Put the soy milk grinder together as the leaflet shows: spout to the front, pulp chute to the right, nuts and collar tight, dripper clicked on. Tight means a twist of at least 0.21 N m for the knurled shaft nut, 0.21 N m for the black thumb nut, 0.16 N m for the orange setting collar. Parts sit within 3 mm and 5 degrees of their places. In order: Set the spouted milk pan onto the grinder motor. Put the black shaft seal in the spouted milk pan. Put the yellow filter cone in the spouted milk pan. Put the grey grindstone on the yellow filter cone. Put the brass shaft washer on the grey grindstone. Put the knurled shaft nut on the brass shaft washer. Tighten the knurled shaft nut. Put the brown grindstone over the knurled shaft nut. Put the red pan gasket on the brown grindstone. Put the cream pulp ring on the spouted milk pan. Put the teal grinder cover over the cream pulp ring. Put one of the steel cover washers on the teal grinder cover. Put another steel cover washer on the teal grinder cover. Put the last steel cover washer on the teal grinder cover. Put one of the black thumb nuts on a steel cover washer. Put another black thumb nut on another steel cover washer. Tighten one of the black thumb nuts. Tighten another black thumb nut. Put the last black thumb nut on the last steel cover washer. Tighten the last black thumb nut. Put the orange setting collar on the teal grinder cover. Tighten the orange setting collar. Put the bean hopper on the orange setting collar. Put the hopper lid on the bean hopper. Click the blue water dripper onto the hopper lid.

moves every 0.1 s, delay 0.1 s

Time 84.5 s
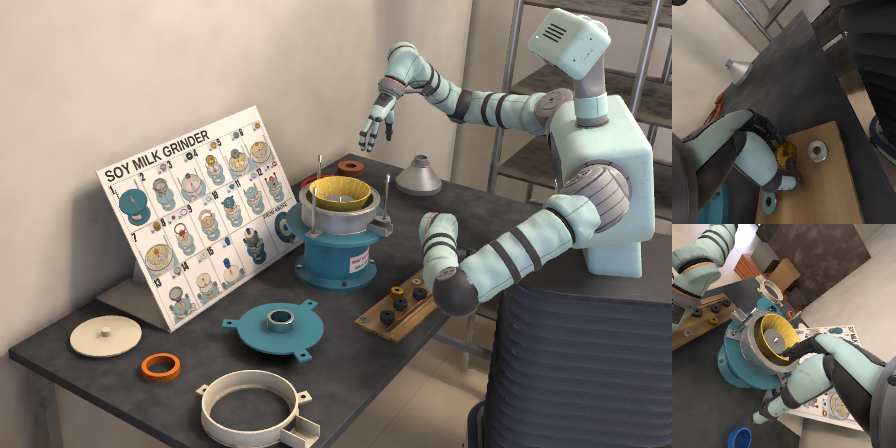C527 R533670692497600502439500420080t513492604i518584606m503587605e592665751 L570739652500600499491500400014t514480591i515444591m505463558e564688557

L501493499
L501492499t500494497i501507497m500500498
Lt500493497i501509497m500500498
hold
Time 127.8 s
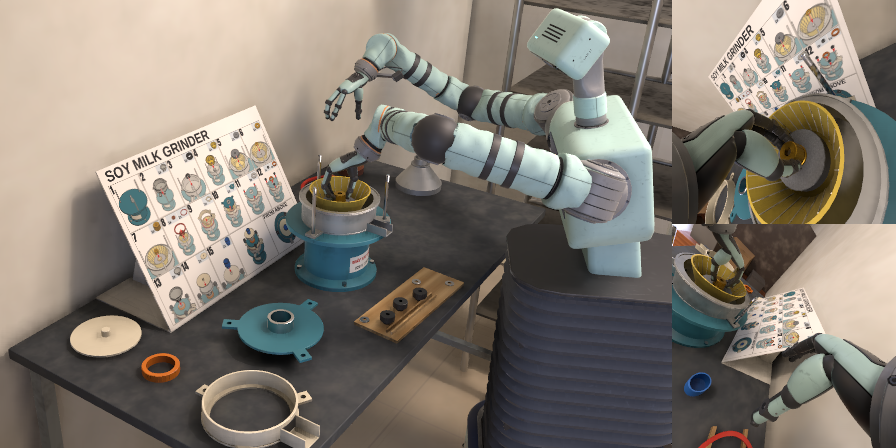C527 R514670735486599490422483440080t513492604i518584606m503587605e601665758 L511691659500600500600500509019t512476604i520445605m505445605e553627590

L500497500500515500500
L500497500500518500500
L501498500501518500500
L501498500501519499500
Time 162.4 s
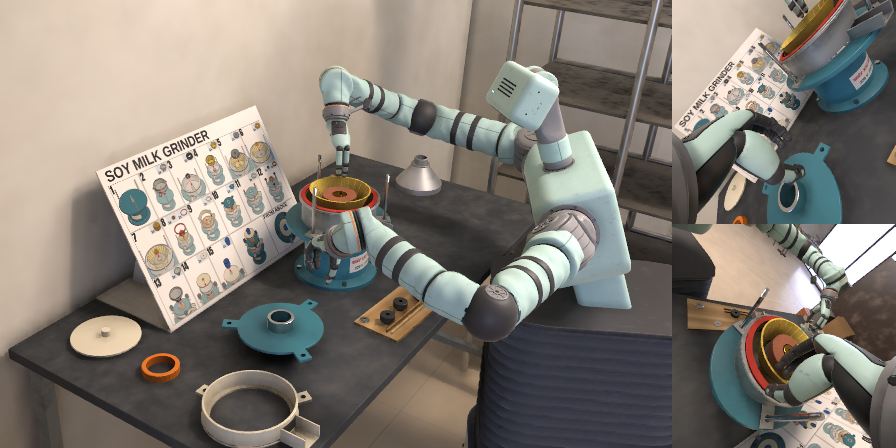C527 R512683679504600504503503400022t513522604i518556606m503556605e565668734 L501704595490599514558517421034t513484605i520438605m506437605e571674519

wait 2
R502488501
R505479500499502501500
R515481498496507501500
R526488497493511502500
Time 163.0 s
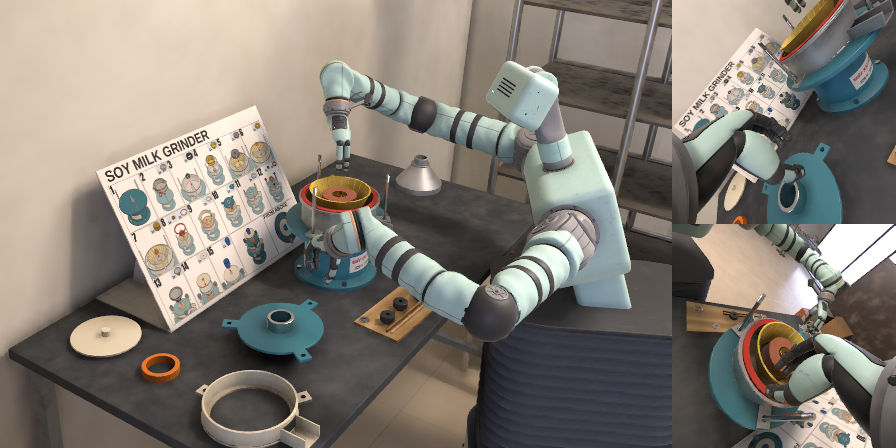C527 R514678679504600502500502400022t513522604i518557606m503556605e566667736 L501704595490599514558517421034t513484605i520438605m506437605e571674519

R537498497491515503500
R545505496490517504500
R540507496490515503500
R529505497492512502500
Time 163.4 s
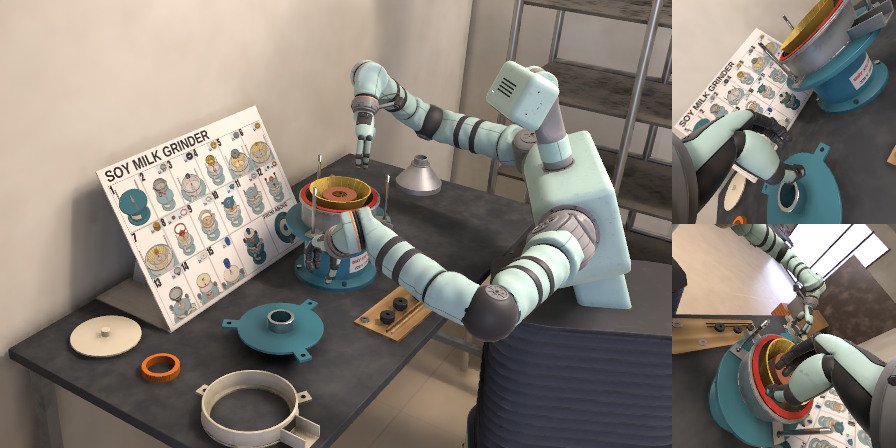C527 R529678677497599489478489403022t513522604i518557606m503556605e576680748 L501704595490599514558517421034t513484605i520438605m506437605e571674519

R515503498496507501500
R505501499 L501499500
hold
hold
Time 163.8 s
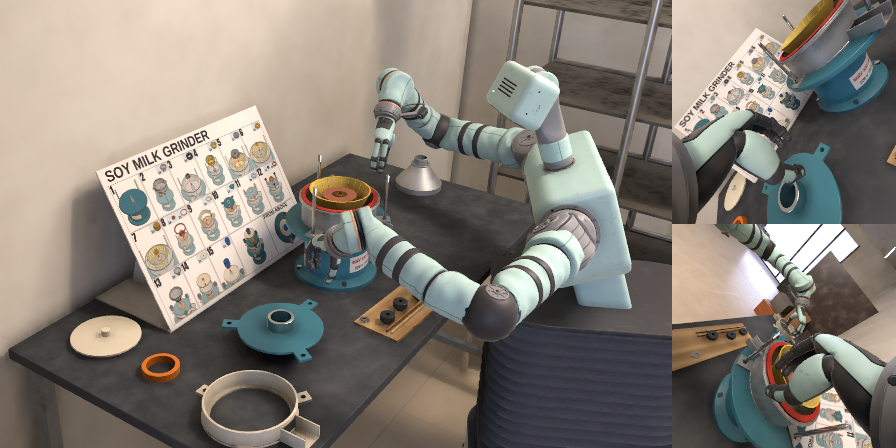C527 R535680676494599484470483406022t513522604i518557606m503556605e579684751 L501704595490599514558517421034t513484605i520438605m506437605e571674519

R502497500
R503493500e501497498 L502492500500500501500e499499502
R503486500500500501500e506486499 L502484500e501494503
R503478500e510474500 L503477500500500501500e502487505
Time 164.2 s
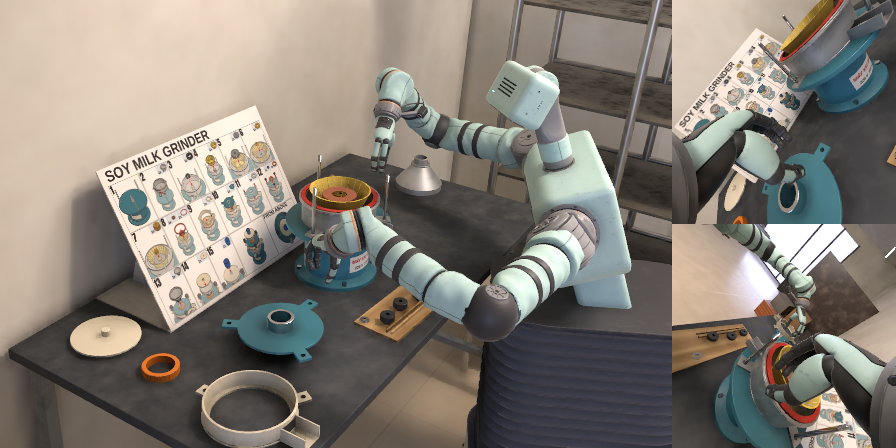C527 R535678676494599484470483406022t513522604i518557606m503556605e580680751 L501702595490598514558517421034t513484605i520438605m506437605e571672519

R503474500500500501500e511469499 L503473500e502483506
R503471500e510467498 L502471500500500501500e501481507
R501473500e509468497 L501473500e501482507
R500478501e509472497 L500478500e501483507
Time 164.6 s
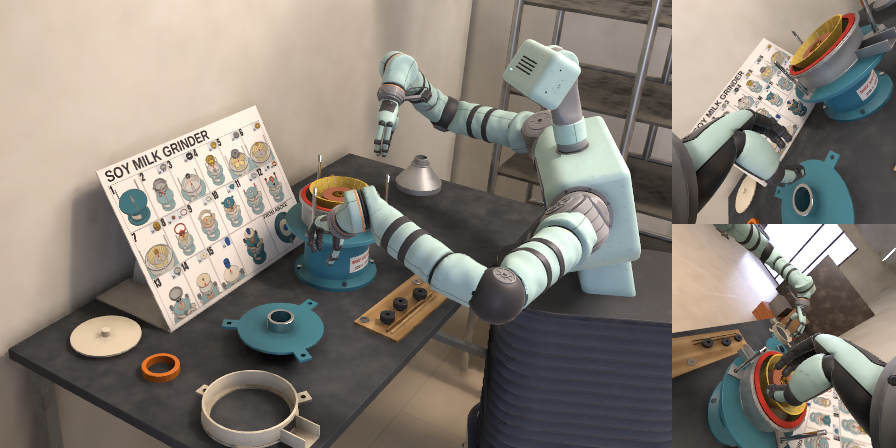C527 R536666676493598484470483406022t513522604i518557606m503556605e584665750 L502689595488598514558518420034t513484605i520438605m506437605e573663521

R500479501e508473497 L500479500e501482507
R501480500e508475497 L501480501e502483506
R501479500e507474496 L502479501e501483507
R501480500e507474496 L501479500e502483507
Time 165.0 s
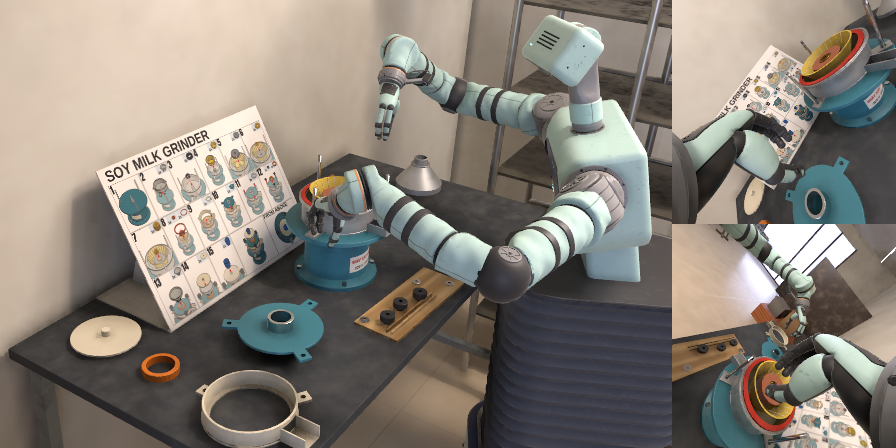C527 R536657676494599484470483406022t513522604i518557606m503556605e588653749 L502681595488598514558518420034t513484605i520438605m506437605e575655523

R501480500e507475496 L501480500e501483507
R500481501e506476496 L501482500e501483507
R500481501500500500500e506475496 L500482500500500499500e501484508
R500483500e506475496 L500482501e501485509
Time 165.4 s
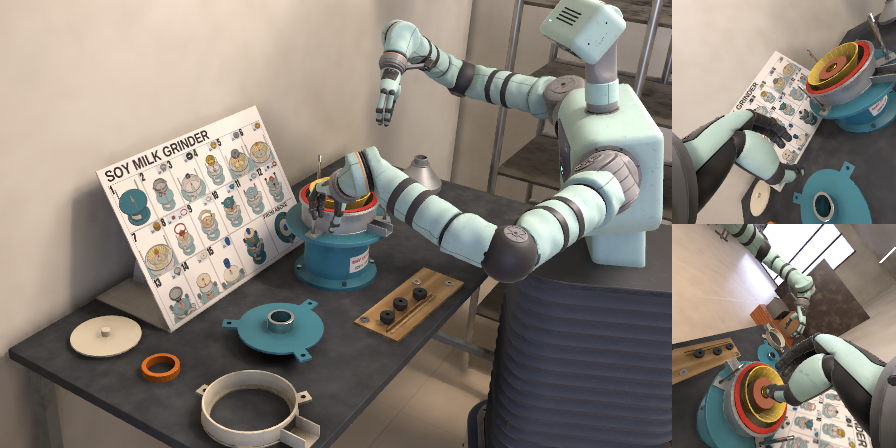C527 R535649676494599484470483406022t513522604i518557606m503556605e591642748 L502672595489598514558518420034t513484605i520438605m506437605e576647526

R500486500e506477497 L500486501e502486508
R500493501500500500500e504485498 Le501493506
R500498501e501494499
L500500500
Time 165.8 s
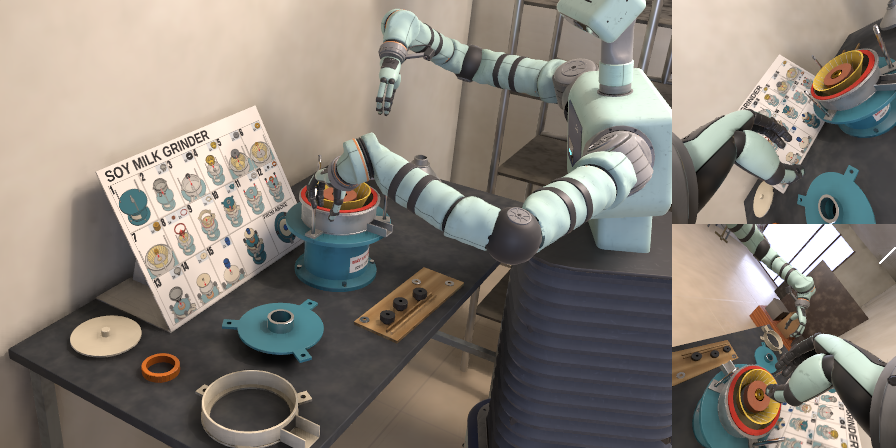C527 R535644676494599484470483406022t513522604i518557606m503556605e594635747 L502668595489598514558518420034t513484605i520438605m506437605e577643528

R500498500500500500500
hold
L502496500500500500500
B501502497
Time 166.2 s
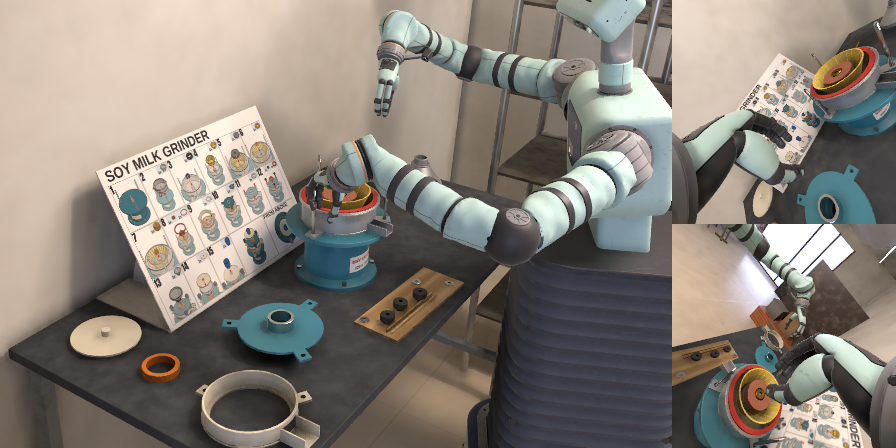C527 R534645676495599484470483406022t513522604i518557606m503556605e594635747 L501669595490598514558518420034t513484605i520438605m506437605e577643528

L502497500 B504510488
B509522476
B514534463
B518543452
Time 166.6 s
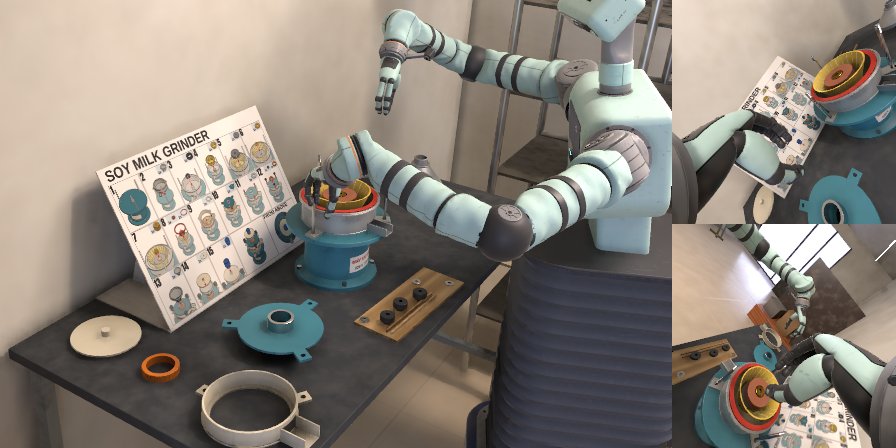C527 R534645678493598484465482408022t513522604i518557606m503556605e596635743 L497668598490598514554517417034t513484605i520438605m506437605e564643526

B522550444
B525554439
B526556436
B525554437
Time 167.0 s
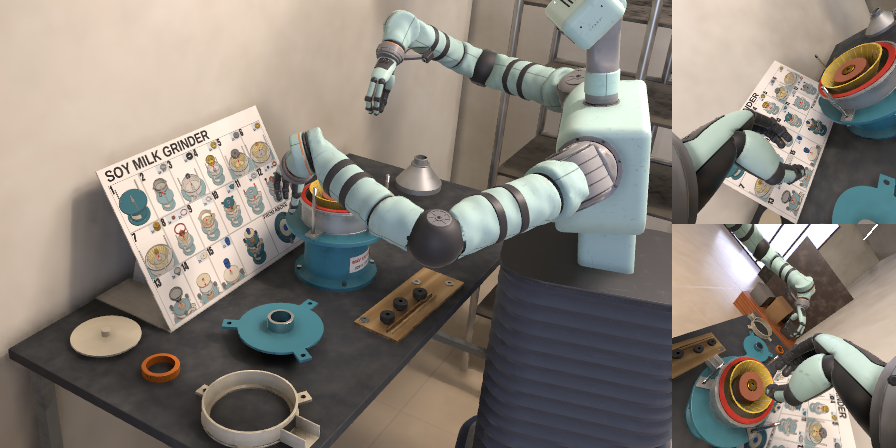C527 R529645677491599486450483415022t513522604i518557606m503556605e603635732 L478669605493598516538518409034t513484605i520438605m506437605e532643524

B522550442
B519545450
B516536460
B511525472
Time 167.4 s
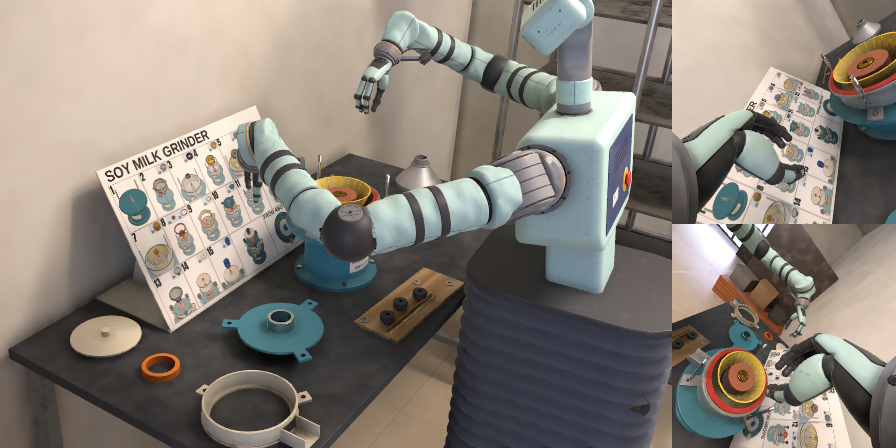C527 R525645679489599488436483425022t513522604i518557606m503556605e608635722 L463669617496598517523518404034t513484605i520438605m506437605e505643527

B505513486
hold
hold
hold
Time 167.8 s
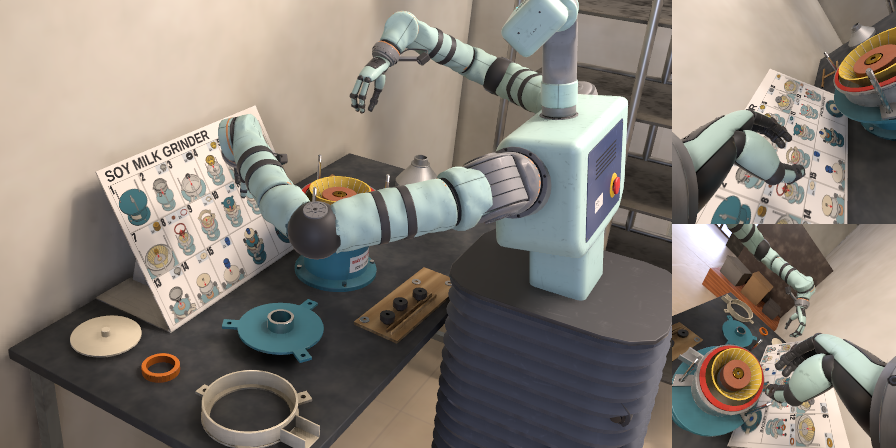C527 R525645680488599488433483427022t513522604i518557606m503556605e609635720 L460668620497598517519518403034t513484605i520438605m506437605e500643528

hold
hold
hold
hold
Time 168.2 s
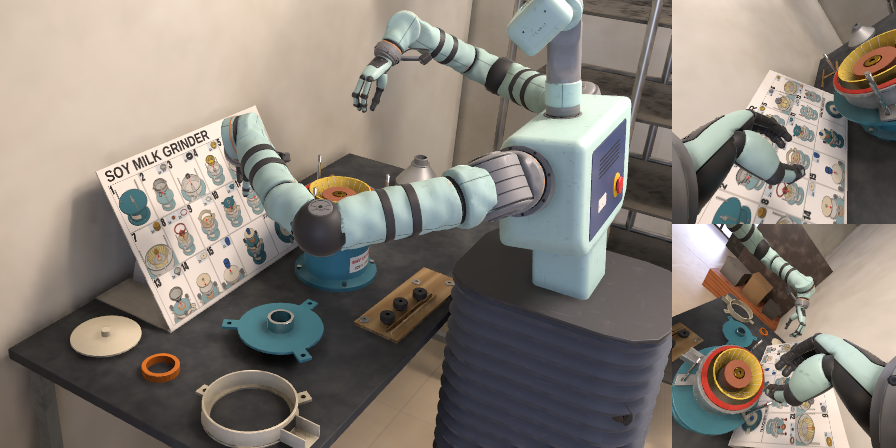C527 R524645680488599488433483427022t513522604i518557606m503556605e608635720 L460669620497598517519518403034t513484605i520438605m506437605e500643528

hold
hold
Lt500503500i500495501m500498500
Lt500511501i499486501m499491501
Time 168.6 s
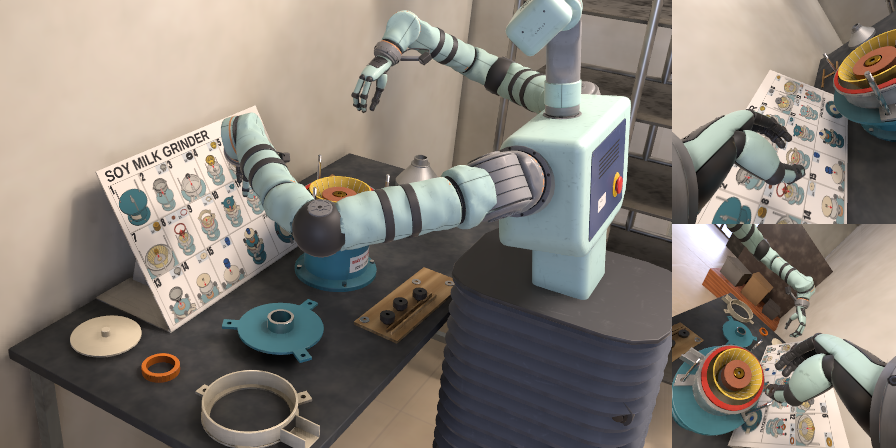C527 R525644680488599488433483427022t513522604i518557606m503556605e608635720 L460668620497598517519518403034t513484605i520437605m506437605e500643527

Lt500520500i498481500m499481501
Lt500522499i498482499m498477500
Lt500517498i498486498m499482499
hold
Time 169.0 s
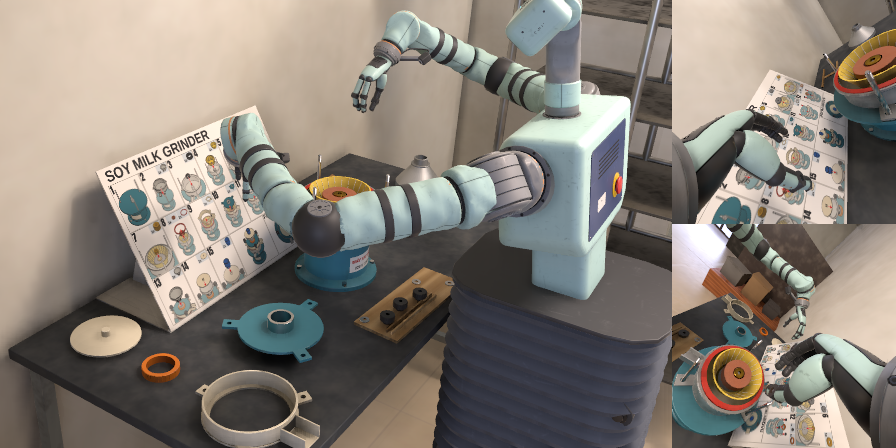C527 R525645680488599488433483427022t513522604i518557606m503556605e608635720 L460669620497598517519518403076t512505605i518416606m504417606e500643528

hold
hold
L502507490496500499500t500493501i500503501m500503500
L503517479493500499500t500487501i500509501m500509500
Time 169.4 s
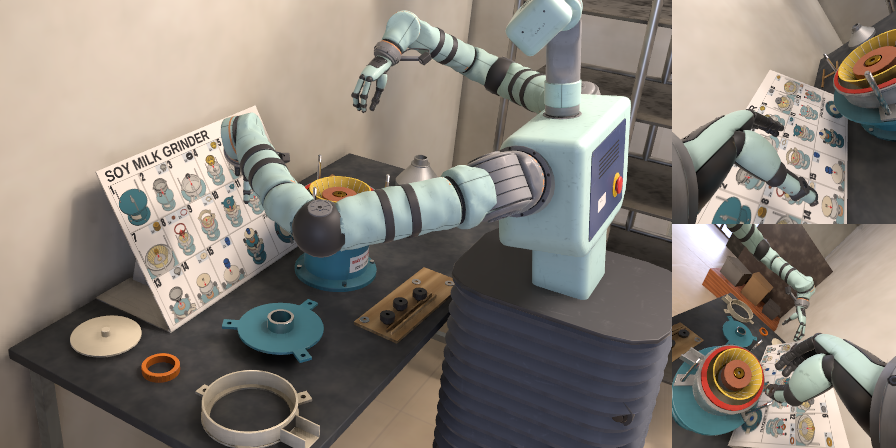C527 R525645680488599488433483427022t513522604i518557606m503556605e608635720 L460669619497599516519517403081t512510603i517411604m504411605e501643527

L503526468491500499500t500485501i500512501m500512500
L504532459489500498500t500487500i500511500m500512500
L504535456489500498500t500488500i500510500m500512500
L504535456490500498500t500493500i500511500m500512500
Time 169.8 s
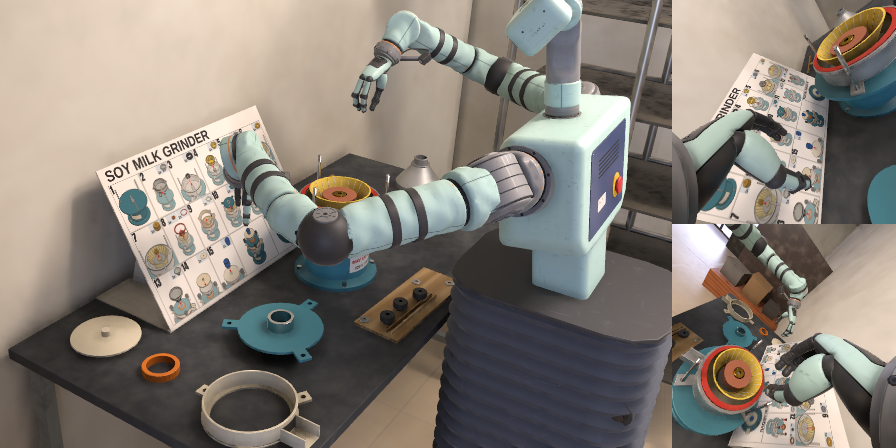C527 R525645680488599488433483427022t513522604i518557606m503556605e608635720 L462682604500600502519502402057t513494604i517425606m504424605e505644517

L504536457490499498500t500492500i500511500m500511500
L505536457490499498500t500492500i500501500m499500500
L505536456489500498500t500499500i500501500m499502500
L504536456489500498500t500498500i500504500m500502500
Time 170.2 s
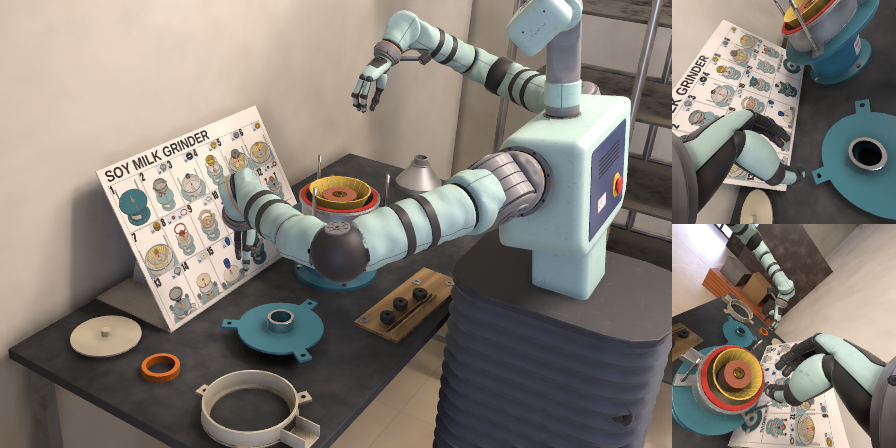C527 R525645680488599488433483427022t513522604i518557606m503556605e608635720 L464699584503599487520487403038t513484605i517433606m504433605e510644508

L504536457490500498500t501490498i500512498m500507499
L504535457490500498500t500499500i500502500m500501500
L504536456489500498500t500502500m500501500
L505535458489500498500
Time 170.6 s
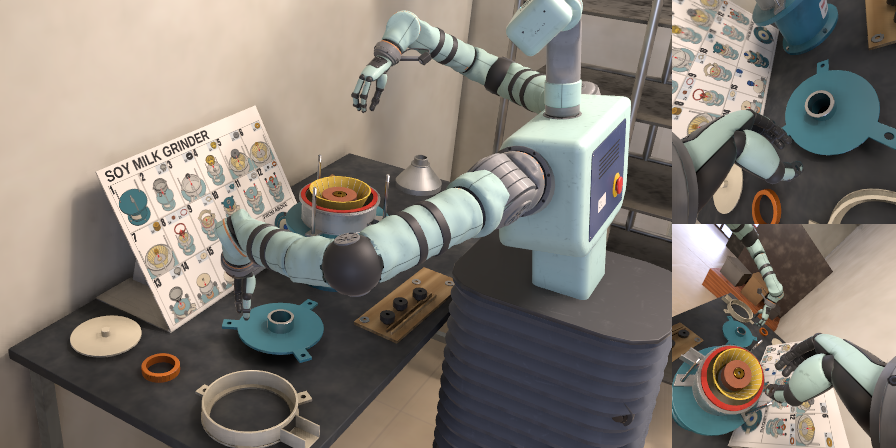C527 R525645680488599488433483427022t513522604i518557606m503556605e608635720 L466716564506596472519472406030t513480604i517440605m503437605e514646503

L504528466490500498500
L503520475491500499500
L502510487494500500500
hold
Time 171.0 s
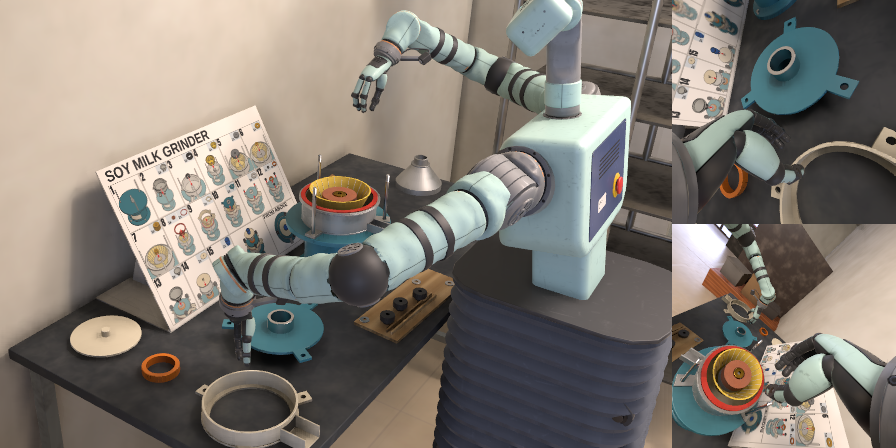C527 R525645680488599488433483427022t513522604i518557606m503556605e608635720 L467727550509591460518459411035t513484604i517437606m503437605e515649502

hold
hold
hold
hold
L501506499500499500500
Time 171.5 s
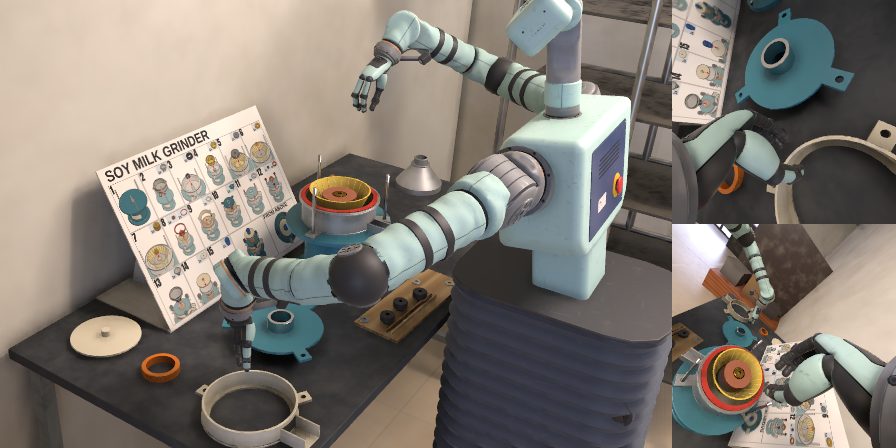C527 R525645680488599488433483427022t513522604i518557606m503556605e608635720 L467728550509591459519458411035t513484604i517437606m503437605e515649502

L500514499
L501515499
L501511500
L501505500
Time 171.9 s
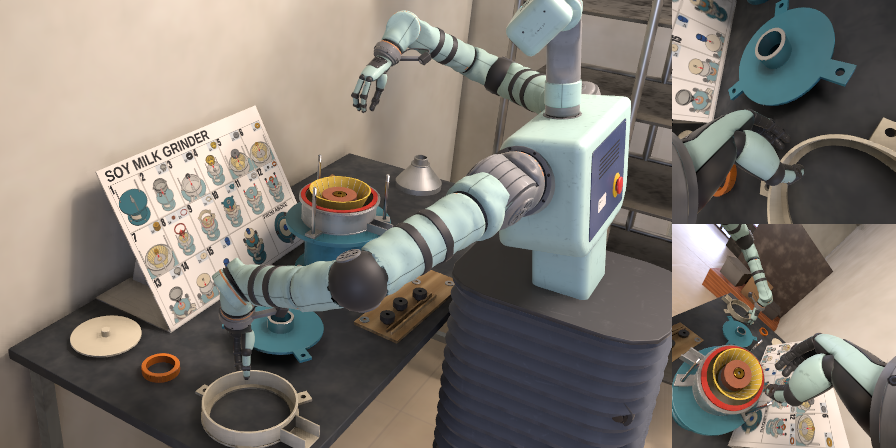C527 R525645680488599488433483427022t513522604i518557606m503556605e608635720 L467733549510591459519458412035t513484604i517437606m503437605e515653504

hold
hold
L501498500t500498500i500504500m500503500
Lt500495500i500506500m500505500
Li500507500m500505500
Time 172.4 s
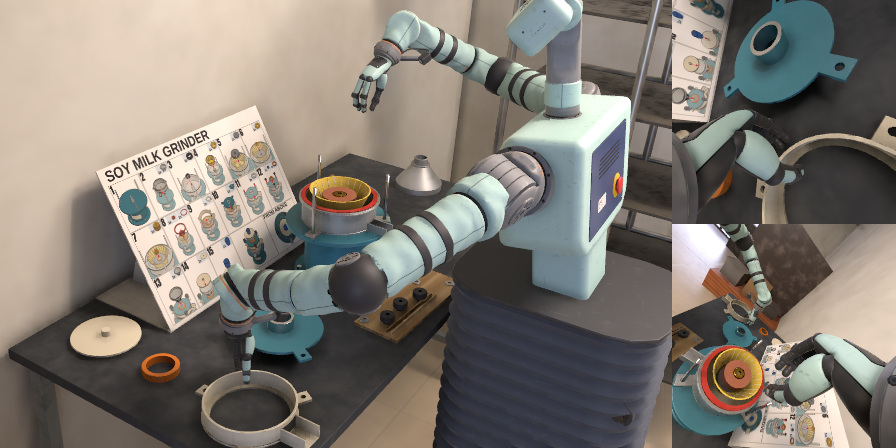C527 R525645680488599488433483427022t513522604i518557606m503556605e608635720 L467735549510591459519458411032t513484604i517439606m503439605e515653504

Lt500496500i500507500m500505500
Lt500496500i500507500m500505500
Li500507499m500505500
Lt500496500i500507499m500505500
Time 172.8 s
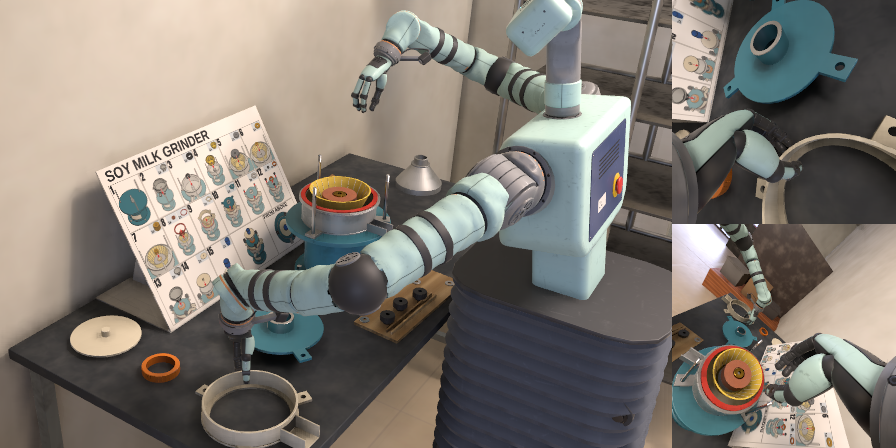C527 R525645680488599488433483427022t513522604i518557606m503556605e608635720 L467735549510591459519458411020t513478604i517447606m503445605e515653504

Lt500496500i500506500m500505500
Lt500496500i500503500m500505500
Lt500496500i500499500m500505500
Lt500496500m500505500
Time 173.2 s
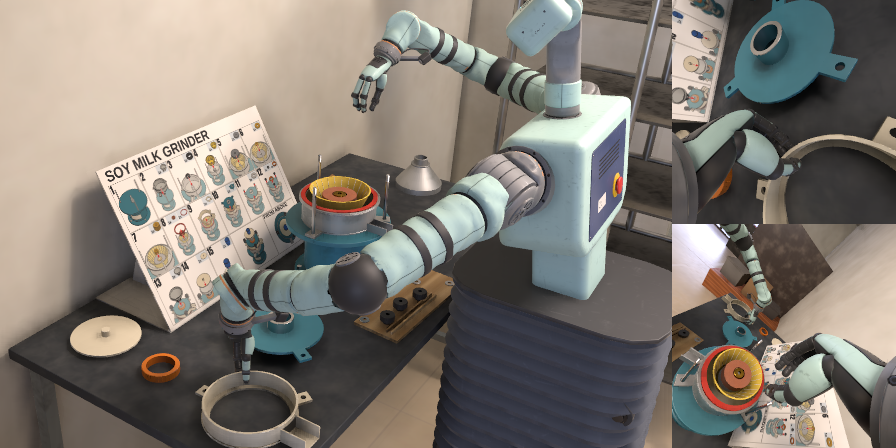C527 R525645680488599488433483427022t513522604i518557606m503556605e608635720 L467735550510591459519458411010t513474604i517453606m503451605e515653504

Lt500495500m500505500
Lt500495500
Lt500495500m500500499
Lt500497499i500503499m500502499
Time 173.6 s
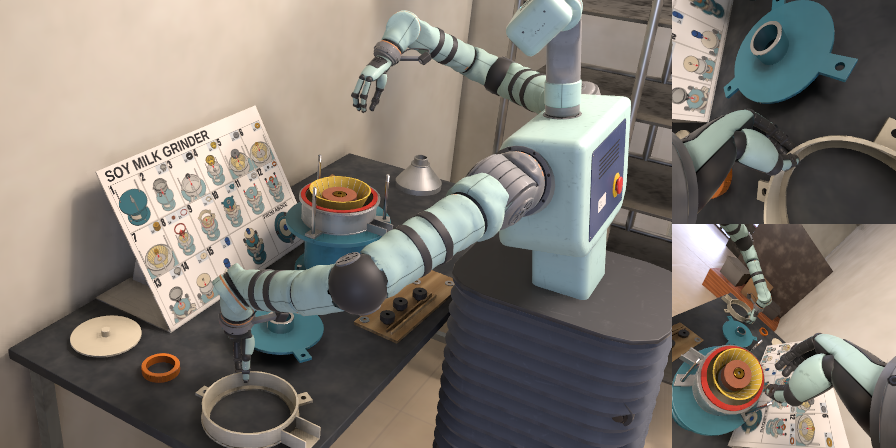C527 R525645680488599488433483427022t513522604i518557606m503556605e608635720 L467734549510591459519458411004t513469605i517451605m503454606e515653504

Lt501491497i500507498m500505498
Lt501486494i500510496m500507497
Lt501486494i500509496m501507496
Lt501485494m501509496
Li499507497
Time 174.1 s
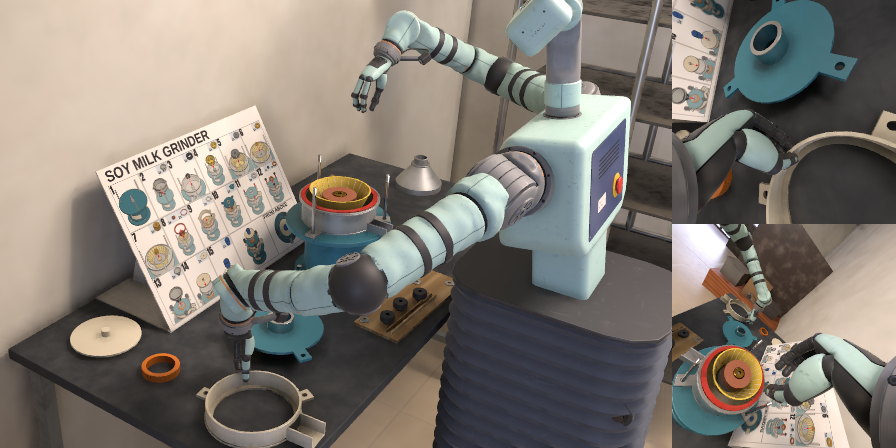C527 R525645680488599488433483427022t513522604i518557606m503556605e608635720 L467735549510591459519458411000t513467604i518455604m504455605e515653504

Lt501486495i499507498
hold
hold
L501487500t500488496i499506498m500506497
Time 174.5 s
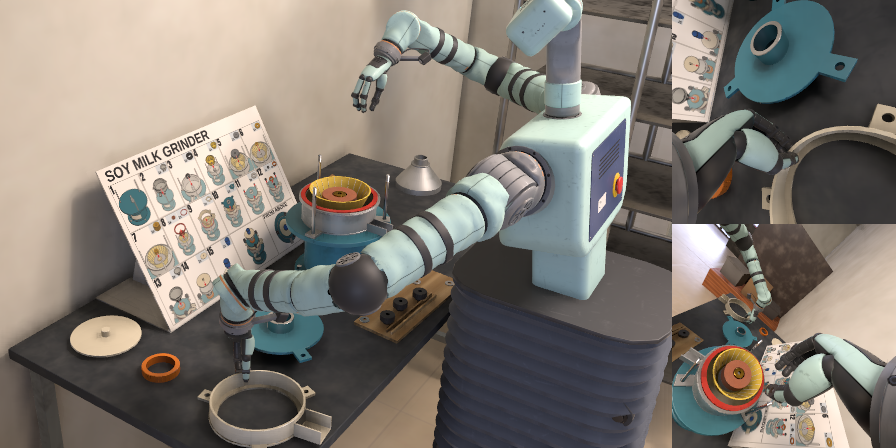C527 R525645680488599488433483427022t513522604i518557606m503556605e608635720 L467735550509591459519458411000t514468604i518455604m503456606e515653504

L501475500
L502470501500499500500t500487495i499506497m501506497
L503469502500497500500t500485494i500508497
L508466508500493500500
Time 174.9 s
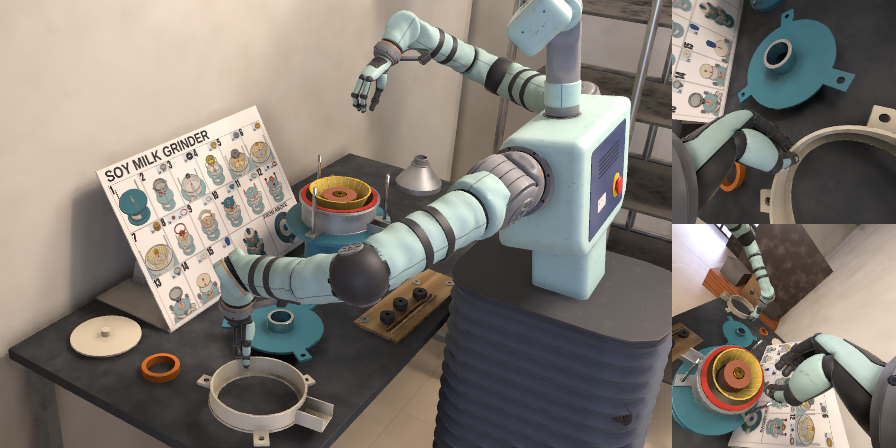C527 R525644680488599488433483427022t513522604i518557606m503556605e608635720 L467723550510591460521458412000t514468604i517455604m503457606e515646501

L514463516499489500500
L518462522499487499500
L520461525500486499500
L521461528500486499500
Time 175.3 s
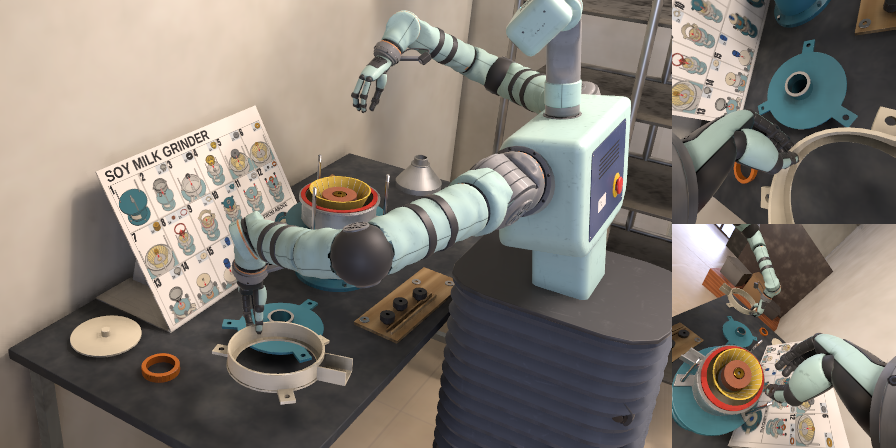C527 R525645680488599488433483427022t513522604i518557606m503556605e608635720 L474707559517591462537458417000t514468604i518456605m504456606e515636499

L520462530500486499500
L519464532500485500500
L519465533500485500500
L518466534500486499500
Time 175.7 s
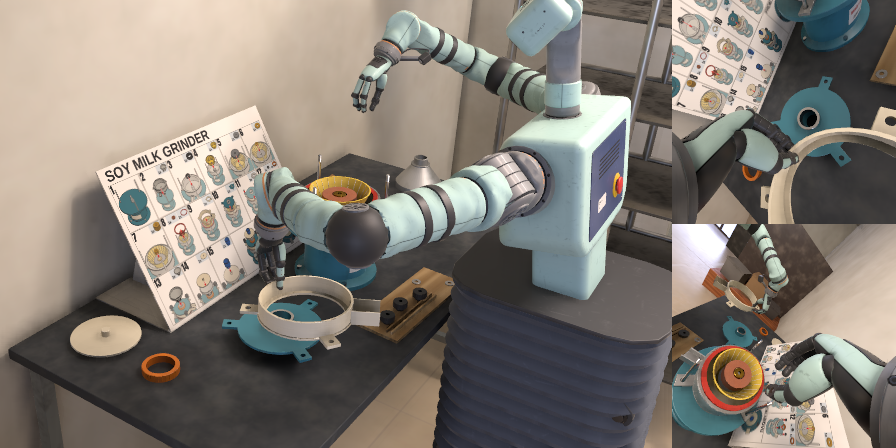C527 R525645680488599488433483427022t513522604i518557606m503556605e608635720 L482692573525591466555458427000t514468604i518456605m504456606e512631503

L517466536500486499500
L516468537500485499500
L515469538500484499500
L513470539500484500500
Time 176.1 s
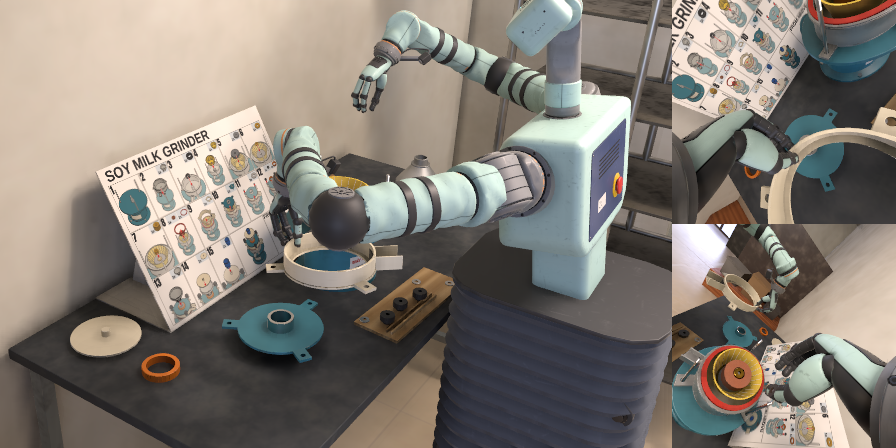C527 R525645680488599488433483427022t513522604i518557606m503556605e608635720 L489678590532591473569458441000t514468604i518456605m504456606e505629514

L512471540500485500500
L512473541500484499500
L511475542500483499500
L508477543500483500500
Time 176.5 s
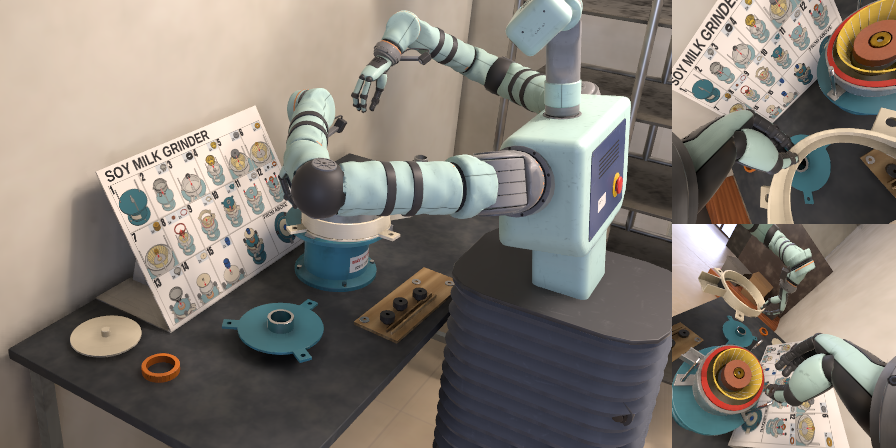C527 R525645680488599488433483427022t513522604i518557606m503556605e608635720 L493667608538590481581457460000t514468604i518456605m504456606e498624532

L506478545500483500500
L505480546501483500500
L504483546501482500500
L501487546500482500500
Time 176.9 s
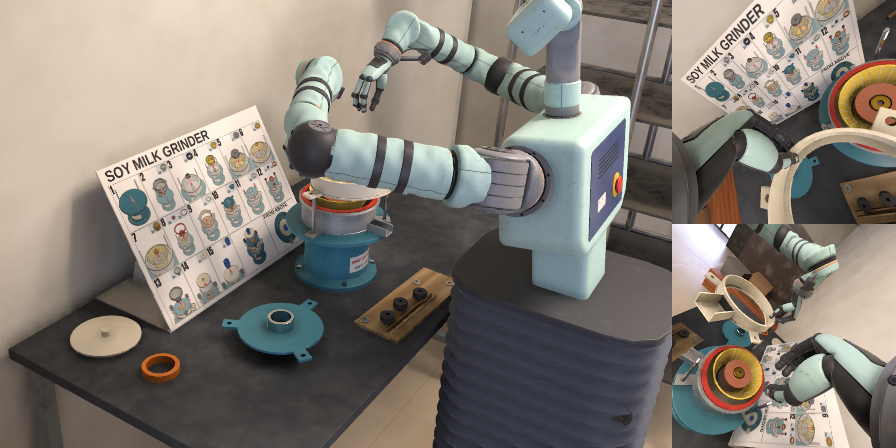C527 R525645680488599488433483427022t513522604i518557606m503556605e608635720 L494659629542590492589457483000t514468604i518456605m504456606e497616554

L498490547501481500500
L496495547501480500500
L494501543501480501500
L495508531501484501500
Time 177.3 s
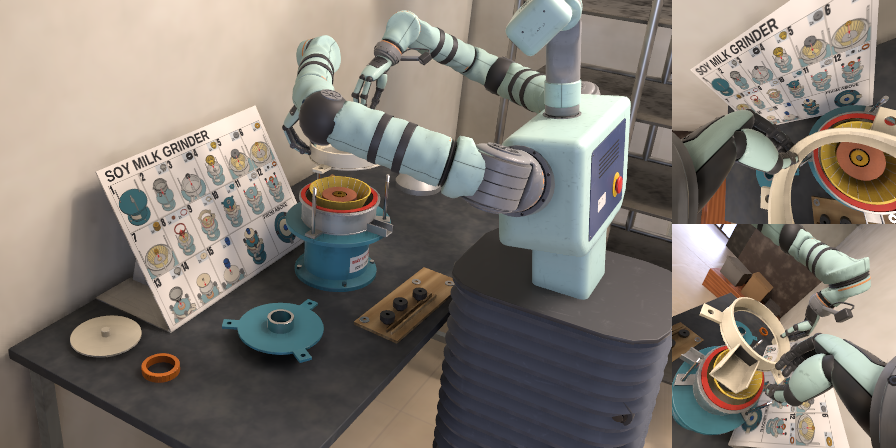C527 R525645680488599488433483427022t513522604i518557606m503556605e608635720 L492657650542591503590458510000t514468604i518456605m504456606e502612576

L496514517501489500500
L498519505502494500500
L499519499e497518502
L500511498
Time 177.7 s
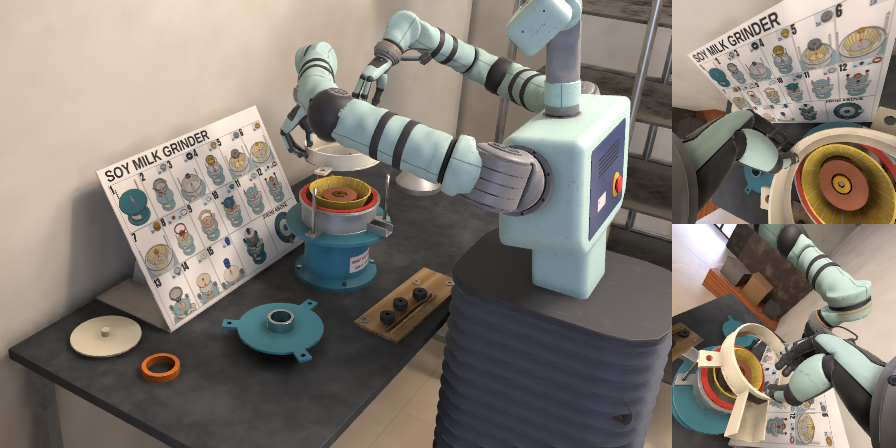C527 R525645680488599488433483427022t513522604i518557606m503556605e608635720 L491665656541591509589458520000t514468604i518456605m504456606e504617581

hold
hold
hold
hold
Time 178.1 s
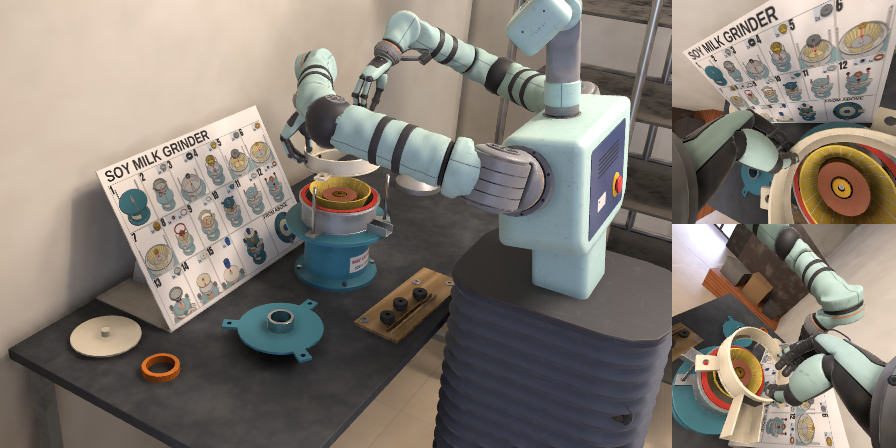C527 R525645680488599488433483427022t513522604i518557606m503556605e608635720 L491666656541591509589458519000t514468604i518456605m504456606e503618581

L500498498
L499498497
L500498497
hold
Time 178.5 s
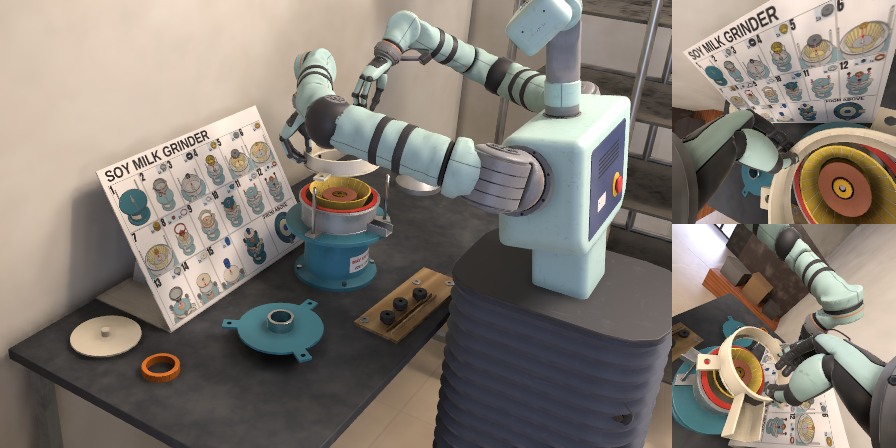C527 R525645680488599488433483427022t513522604i518557606m503556605e608635720 L490666655541591509589458519000t514468604i518456605m504456606e503618581

hold
hold
L500498499501503501500
L499498499501506503500
L499498499501508503500
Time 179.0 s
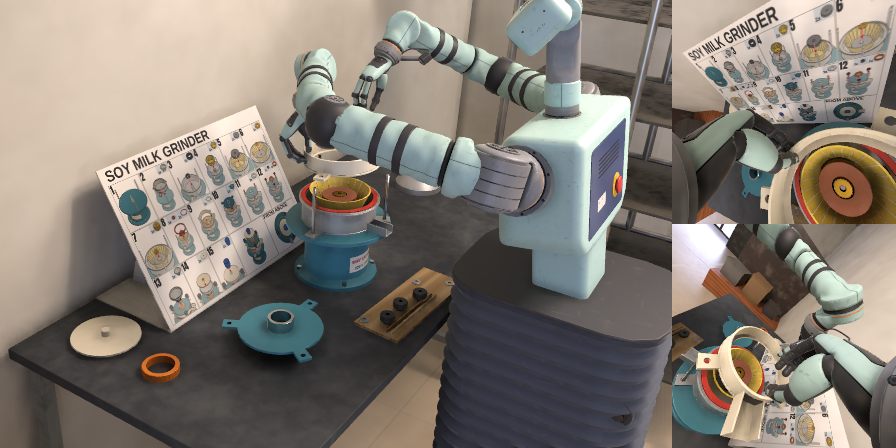C527 R525645680488599488433483427022t513522604i518557606m503556605e608635720 L490666655540591508590459516000t514468604i518456605m504456606e503618580

L500498499501508503500
L500501498
L500503498501501500500
hold
